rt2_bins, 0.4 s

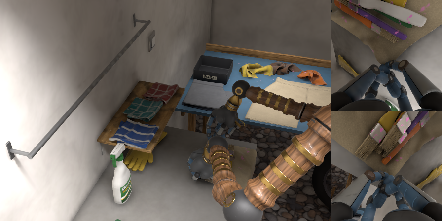R 557 -285 941, 34 24 -91, 92 10 37, 0, tips 0 -5 175, -25 0 113, 0 13 179, 14 0 152. L 570 -30 944, 33 -31 -89, -91 15 -39, 0, tips 0 5 175, -25 0 113, 0 -11 178, 15 0 152. Base. Camera 279 1205 2206, 27 -76 -59, -95 -32 -1

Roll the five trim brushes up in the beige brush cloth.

0 142 130 128 130 123 122 255 128 128 128 128 128 128 128 128 128 128 128 128 140 130 126 124 125 137 254 128 128 128 128 128 128 128 128 128 128 128 128 128 128 128
